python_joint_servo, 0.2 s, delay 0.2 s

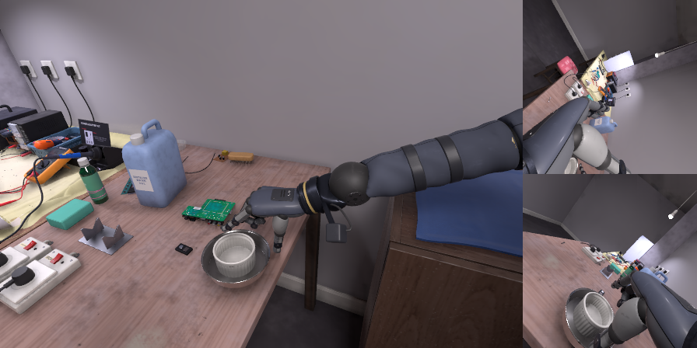R joints 14 39 -35 74 31 -6 10, 597 -303 105, 44 9 -89, 86 26 45, 69, tips 15 -11 123, 16 101 125, 6 44 76, -11 39 70, -21 38 63. L joints 11 15 -16 114 -135 35 -91, 570 49 449, 30 -94 17, -92 -24 31, 96, tips 15 12 123, 21 -106 124, 4 -106 125, -13 -107 122, -28 -104 102. Torso joints 858. Camera 382 35 492, 40 -75 -52, -90 -43 -7
right.servo_j([0.241, 0.687, -0.611, 1.298, 0.548, -0.101, 0.174])
right.gripper.move(0.069)
right.move_thumb(0.015, -0.011, 0.123)
right.move_index(0.016, 0.101, 0.125)
right.move_middle(0.006, 0.044, 0.076)
right.move_ring(-0.011, 0.039, 0.070)
right.move_little(-0.021, 0.038, 0.063)
left.servo_j([0.199, 0.265, -0.272, 1.989, -2.359, 0.617, -1.580])
left.gripper.move(0.096)
left.move_thumb(0.015, 0.012, 0.123)
left.move_index(0.021, -0.106, 0.124)
left.move_middle(0.004, -0.106, 0.125)
left.move_ring(-0.013, -0.107, 0.122)
left.move_little(-0.028, -0.104, 0.102)
torso.move(0.858)

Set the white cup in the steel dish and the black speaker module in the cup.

right.servo_j([0.374, 0.761, -0.765, 1.309, 0.613, -0.129, 0.173])
right.gripper.move(0.049)
right.move_thumb(0.015, 0.004, 0.124)
right.move_index(0.015, 0.089, 0.124)
right.move_middle(0.006, 0.043, 0.075)
right.move_ring(-0.010, 0.040, 0.066)
right.move_little(-0.021, 0.039, 0.059)
left.servo_j([0.200, 0.265, -0.273, 1.986, -2.358, 0.616, -1.581])
